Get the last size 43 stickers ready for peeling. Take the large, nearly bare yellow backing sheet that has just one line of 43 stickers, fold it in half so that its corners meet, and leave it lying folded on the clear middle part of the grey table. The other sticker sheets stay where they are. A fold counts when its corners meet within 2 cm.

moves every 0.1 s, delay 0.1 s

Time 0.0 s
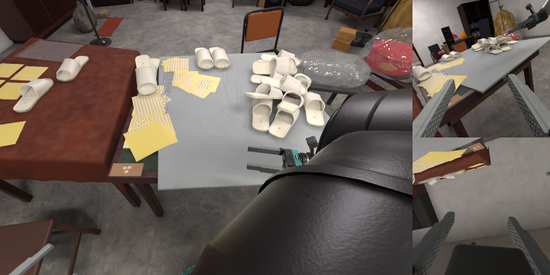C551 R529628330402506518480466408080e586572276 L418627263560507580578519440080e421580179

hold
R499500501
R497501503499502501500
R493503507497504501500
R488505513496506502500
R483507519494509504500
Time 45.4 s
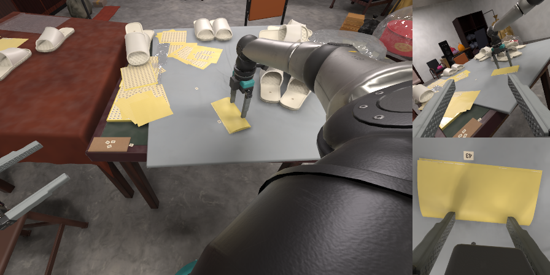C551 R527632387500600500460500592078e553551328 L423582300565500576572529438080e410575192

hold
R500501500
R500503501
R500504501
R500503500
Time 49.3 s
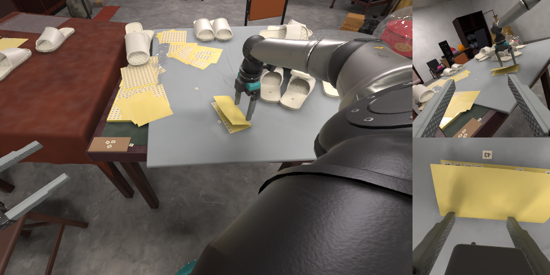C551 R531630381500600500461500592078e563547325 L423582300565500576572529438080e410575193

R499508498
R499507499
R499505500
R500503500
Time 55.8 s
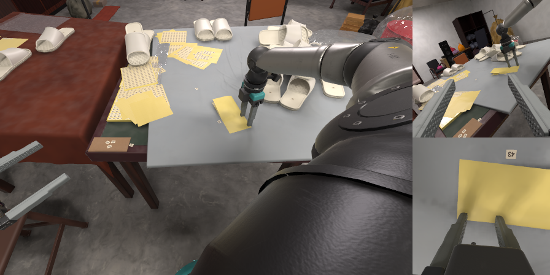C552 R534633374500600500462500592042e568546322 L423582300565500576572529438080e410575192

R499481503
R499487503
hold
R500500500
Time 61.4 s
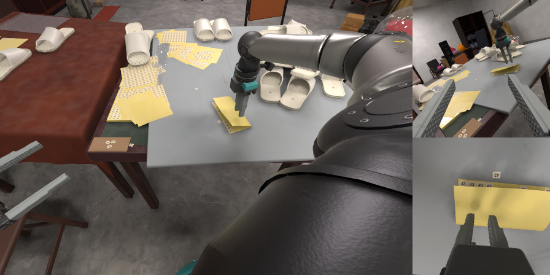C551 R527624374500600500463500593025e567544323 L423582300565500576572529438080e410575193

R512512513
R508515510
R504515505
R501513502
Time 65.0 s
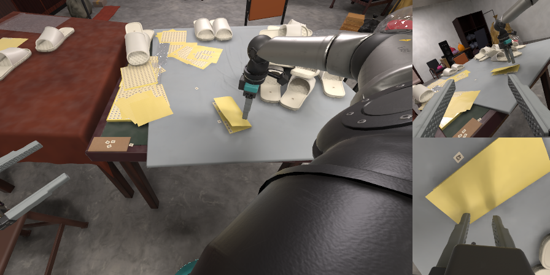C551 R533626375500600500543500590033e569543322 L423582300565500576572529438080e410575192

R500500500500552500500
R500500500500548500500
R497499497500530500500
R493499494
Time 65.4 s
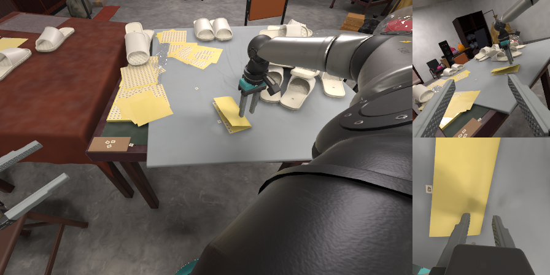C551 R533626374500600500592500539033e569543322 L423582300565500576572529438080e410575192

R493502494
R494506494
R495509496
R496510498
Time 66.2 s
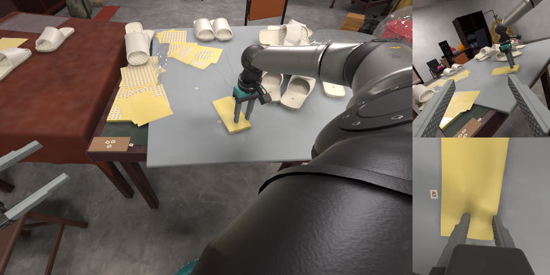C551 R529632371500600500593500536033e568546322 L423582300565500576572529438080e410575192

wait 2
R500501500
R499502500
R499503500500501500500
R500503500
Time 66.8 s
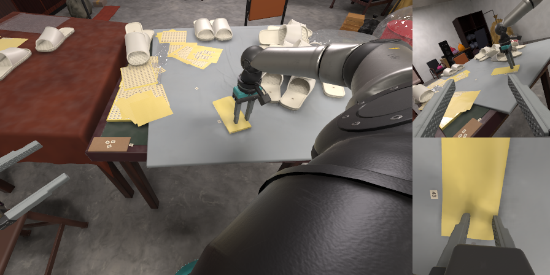C551 R529632371500600500593500536033e568546322 L423582300565500576572529438080e410575192

R500503500
R500502500
R500502500
hold
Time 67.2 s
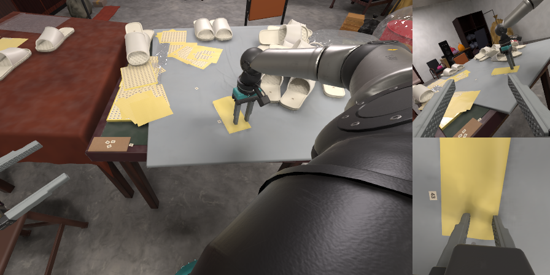C551 R529633371500600500593500536033e567547322 L423582300565500576572529438080e410575192

R500502500
hold
R501502500
R501503500
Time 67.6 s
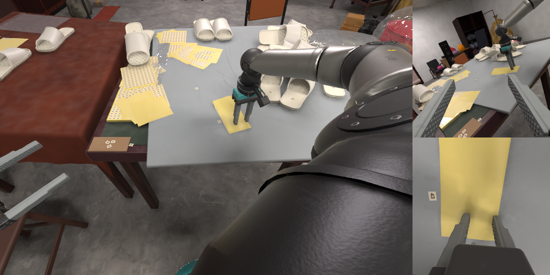C551 R529633372500600500593500536033e567547322 L423582300565500576572529438080e410575193

R500500500
hold
hold
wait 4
R501502500
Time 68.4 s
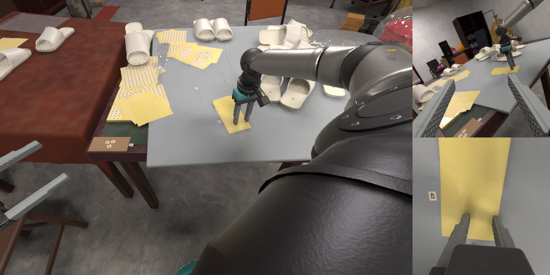C551 R529633371500600500593500536033e567547322 L423582300565500576572529438080e410575192

hold
R500503500
hold
R501504501
R502504501500500500495
hold
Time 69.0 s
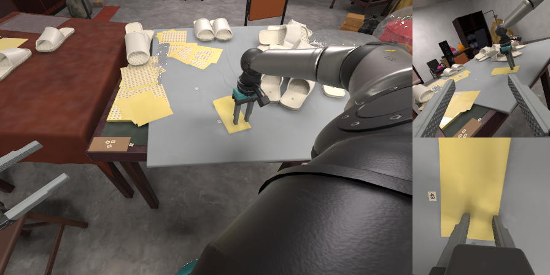C551 R529634372500600500593500535033e567547323 L423582300565500576572529438080e410575193

R502503501
R502503501
R503504501
hold
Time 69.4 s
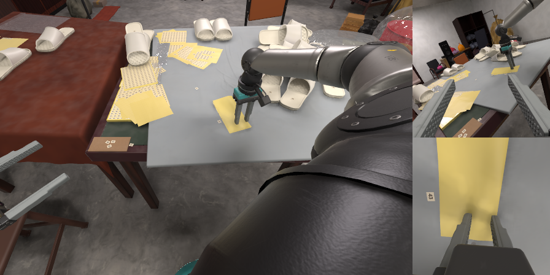C551 R529633372500600500593500535029e567547323 L423582300565500576572529438080e410575193

R503503500
hold
hold
hold
R502503499501500498500
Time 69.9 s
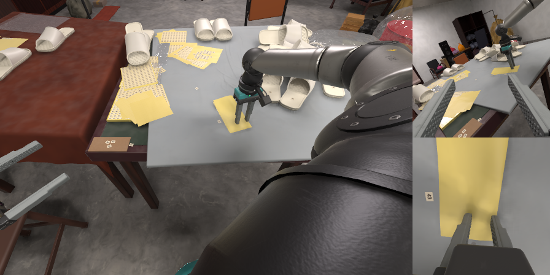C551 R530633372499600500593500535028e568547322 L423582300565500576572529438080e410575193

R502503499502500496500
R502503500501500495500
R503504500
R505504501500499498513
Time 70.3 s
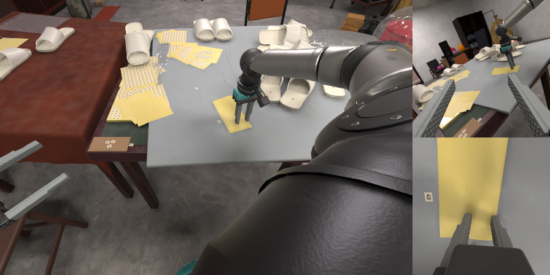C551 R530633372503600502593496535028e567547323 L423582300565500576572529438080e410575193

R506503501
R506503501500500500500
R502504499499500502500
hold
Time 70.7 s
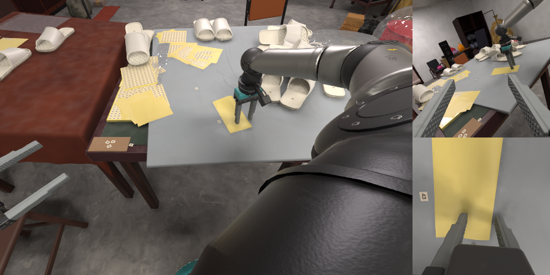C551 R531633373503600502593496536041e568547322 L423582300565500576572529438080e410575193

hold
hold
R501503499500500499495
hold
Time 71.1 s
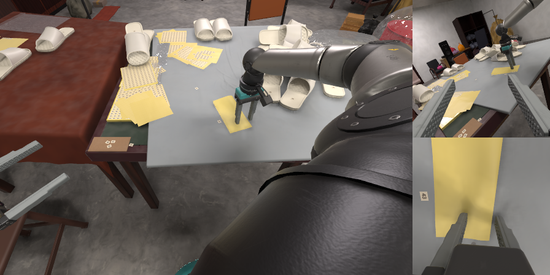C551 R531633373502600501593498536041e568547322 L423582300565500576572529438080e410575193

R502504499500500500500
R503504500500500500497
R504503500
R504503501499500499497
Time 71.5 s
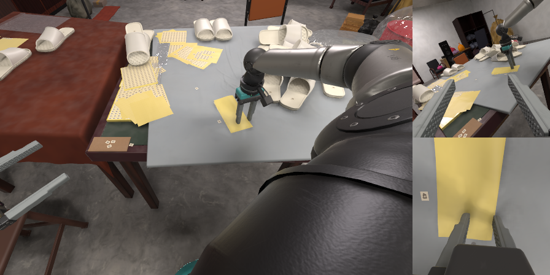C551 R531633373500600502593499536034e568547322 L423582300565500576572529438080e410575193

R504503501
R504504500
R504503500
hold
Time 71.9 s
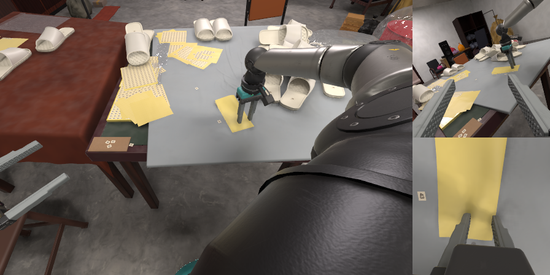C551 R532633373500600501593500536032e568547322 L423582300565500576572529438080e410575193

hold
hold
R502504500
R502505500500500500500
R502505500500500501500
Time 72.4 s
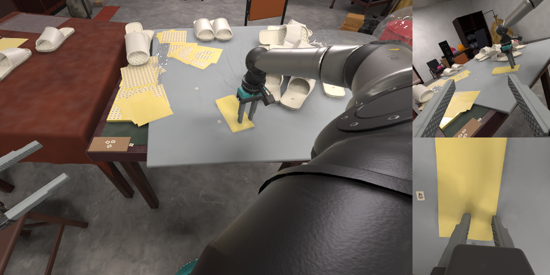C551 R533634373500600501593500536032e568547322 L423582300565500576572529438080e410575193

R502506499
R501506499500500499506
R500506499
hold
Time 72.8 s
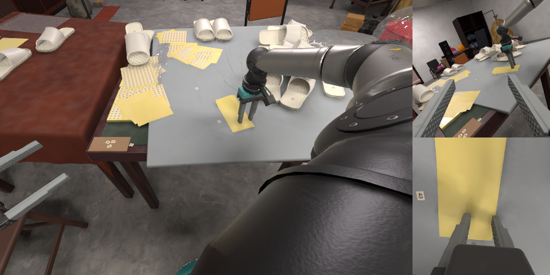C551 R533634374500600501594500535035e569546322 L423582300565500576572529438080e410575193

hold
hold
R499506498
R499506499
R500506499500500499500
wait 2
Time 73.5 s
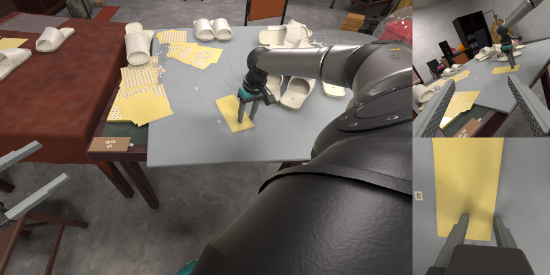C551 R533634374500600501594500535037e568546322 L423582300565500576572529438080e410575193

R500506499500499499500
hold
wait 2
R500507499500500500500
R500506499
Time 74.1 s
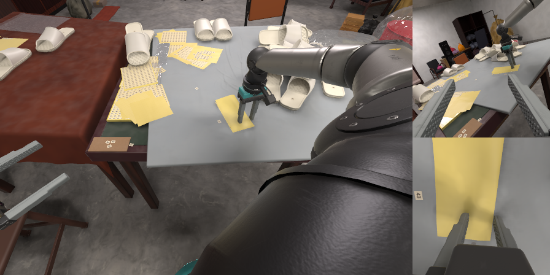C551 R533634374500600501593500536037e568546322 L423582300565500576572529438080e410575193

R500506499499500500500
hold
hold
hold
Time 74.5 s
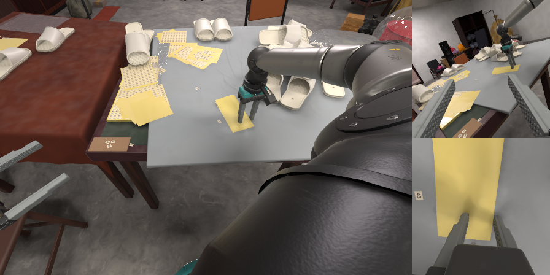C551 R533634374499600500593501536037e568547322 L423582300565500576572529438080e410575193

R500506499500500501500
hold
hold
R500501501
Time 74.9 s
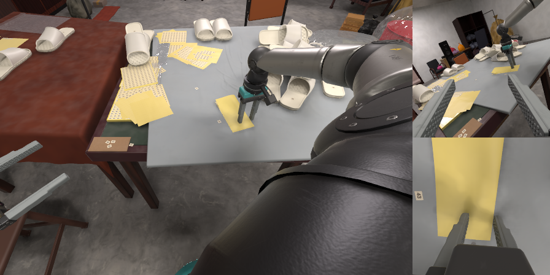C551 R533634374499600500593501535037e569546322 L423582300565500576572529438080e410575193

hold
hold
hold
hold
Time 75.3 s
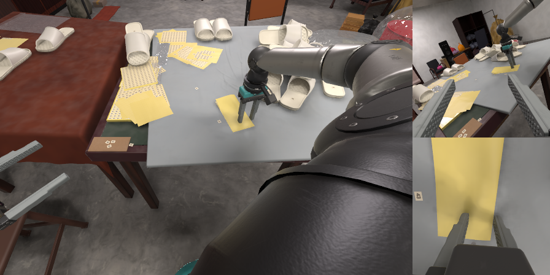C551 R533633374499600500593501536037e568546322 L423582300565500576572529438080e410575193

R500502499
R500503500
R500505500
hold
hold
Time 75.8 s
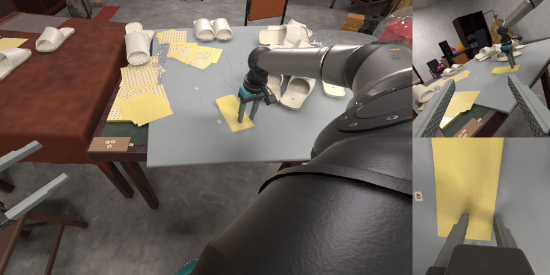C551 R533634374499600500593501535037e568547322 L423582300565500576572529438080e410575193

R501506500
R501506500500500500496
hold
R501505500
hold
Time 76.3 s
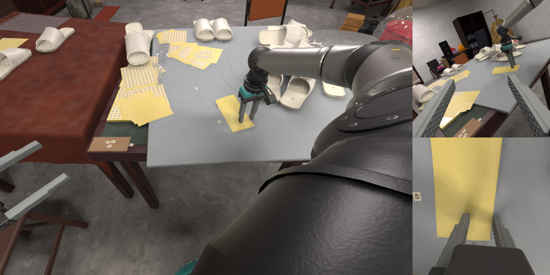C551 R534634374499600500594501535034e568547322 L423582300565500576572529438080e410575193

hold
R501506500
R501506500500500500497
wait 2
R501505500
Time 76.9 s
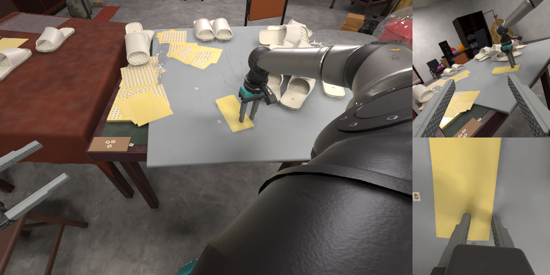C551 R534634374499600500594501535031e568547322 L423582300565500576572529438080e410575193

hold
hold
R500506500
R500501501
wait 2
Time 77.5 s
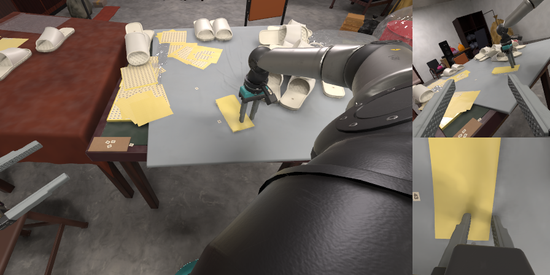C551 R534633374499600500594501535031e568547322 L423582300565500576572529438080e410575193

hold
hold
hold
R500498500
R501495500499499500500
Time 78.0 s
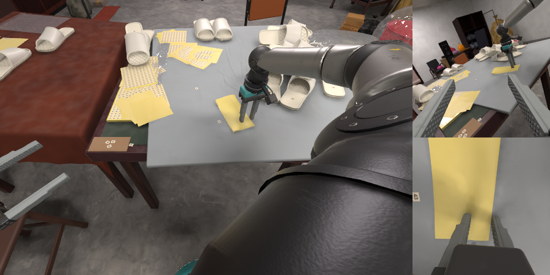C551 R534633374499600500594501535030e568547322 L423582300565500576572529438080e410575193

R501491500
R500489500500500500512
R498487500
R496487499500500500525
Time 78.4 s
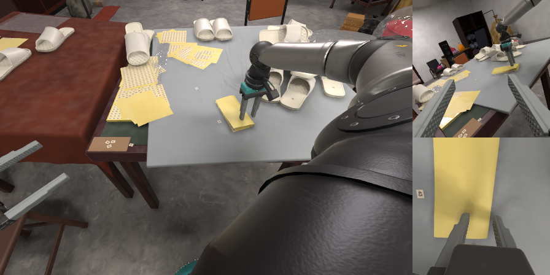C551 R534630374499600500593501536040e569545322 L423582300565500576572529438080e410575192

R495489497
R494491497
R496495498
hold
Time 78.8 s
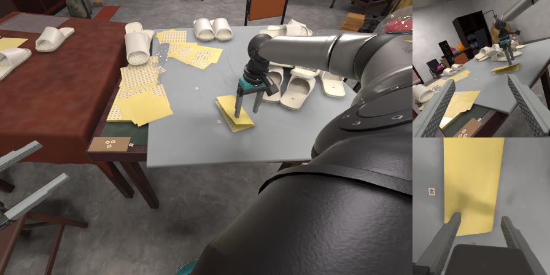C551 R532625373499600500593501536060e570543322 L423582300565500576572529438080e410575192

R500500500
hold
R500500502500500500488
R499499510500499500500
R498498520500498500500
R494500526
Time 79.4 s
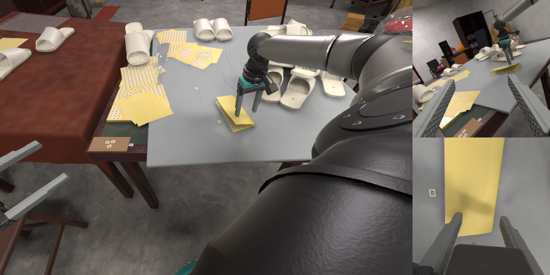C551 R532625375499600500593501536052e569544322 L423582300565500576572529438080e410575193

R491503527
R492507520
R495510511
R497512505
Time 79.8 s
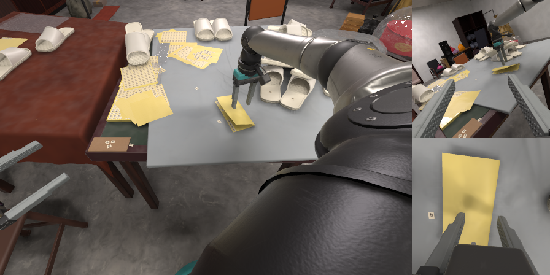C552 R529626385499600499593501538048e558549327 L423582300565500576573529438080e410575192

R497512502
R498511499
R499509499
R499505500
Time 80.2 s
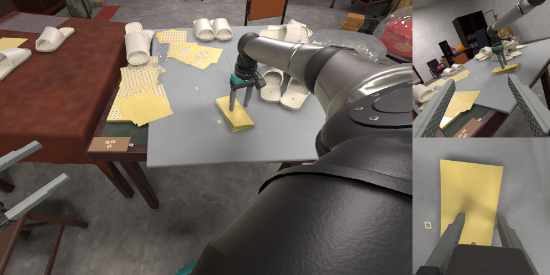C552 R527631387500600500593501538048e554552327 L423582300565500576573529438080e410575192

hold
hold
hold
R500503500
R500507500
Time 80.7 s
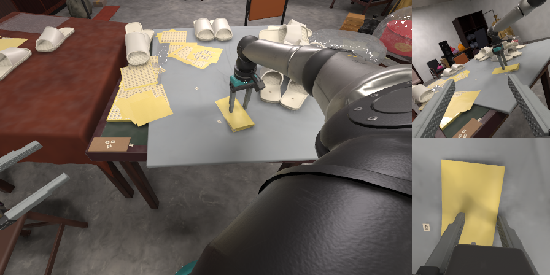C551 R527632387500600500593500538048e553552327 L423582300565500576572529438080e410575192

R500507500
R501506500
hold
hold
R501505500
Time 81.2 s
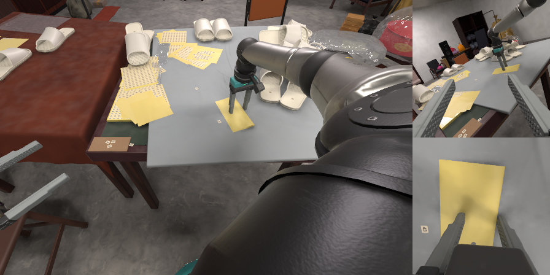C551 R527633387500600500593500537048e552553328 L423582300565500576572529438080e410575193

hold
R501504500
R502504500499500501496
hold
R502505500500500500500
R501505500
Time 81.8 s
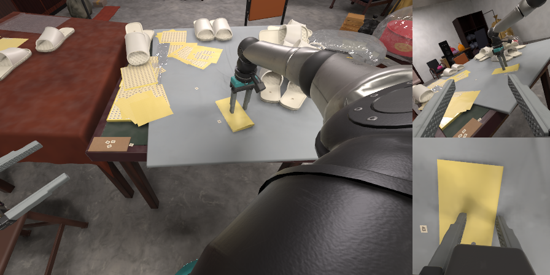C551 R528633387499600500593501537044e552553327 L423582300565500576572529438080e410575193

R502504500500500500497
hold
R501505500
hold
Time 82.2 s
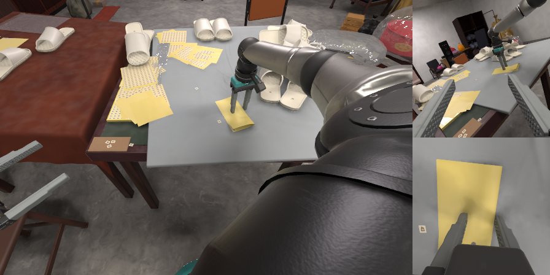C551 R528633387500600500593500537041e553553327 L423582300565500576572529438080e410575193

hold
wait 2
R501499500
R501497499500500499500
R500491499501500496500
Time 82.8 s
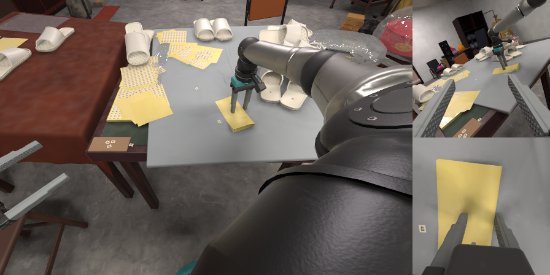C552 R528633387500600500593500537041e553553327 L423582300565500576572529438080e410575192

R499484499502500493497
R497480499504500489496
R495480497505500486500
R491482494506500484500
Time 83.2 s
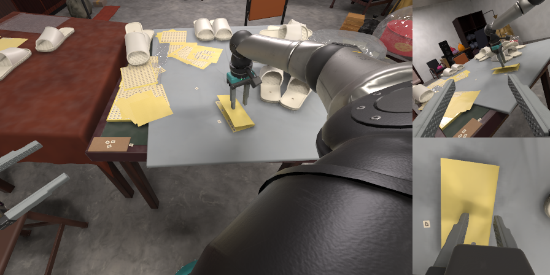C552 R527626386513599505592486537037e554550327 L423582300565500576572529438080e410575192

R488485492506500483500
R485490491506500483500
R484494491506500483500
R484498491506500483500
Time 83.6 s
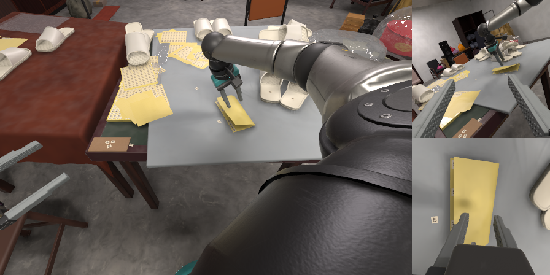C551 R522620383537592514585460534037e550550329 L423582300565500576572529438080e410575192

R485501491507500483500
R487503493507500483500
R489505494506500483500
R491507495506500483500
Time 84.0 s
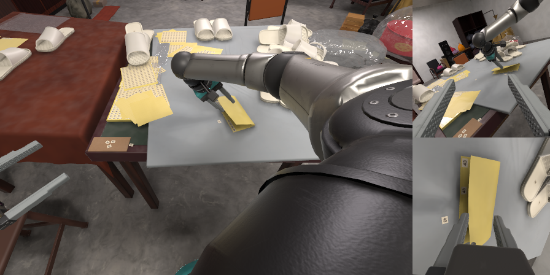C551 R516621379559577523572437529037e537555330 L423582300565500576572529438080e410575192

R493508497506500483500
R496509498506500483500
R499510499506499484500
R501510499506499485500
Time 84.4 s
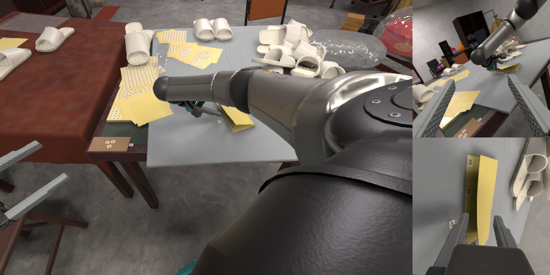C551 R513624378576557530553418522037e520561326 L423582300565500576573529438080e410575192

R502508500505500487500
R501504500503500492500
hold
hold
